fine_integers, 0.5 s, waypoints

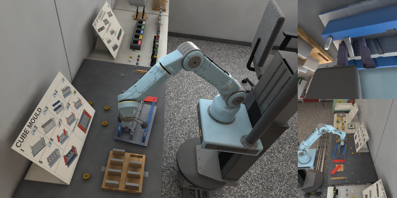R 592 229 56, 0 2 -100, -13 -99 -2, 22. Base. Camera 511 857 928, -1 -70 -71, -99 -8 10
59174,22900,5572,-31185,1979,68,2246,0,0,0

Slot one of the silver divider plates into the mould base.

59384,24156,9385,-31196,2003,52,2246,-1,29,0
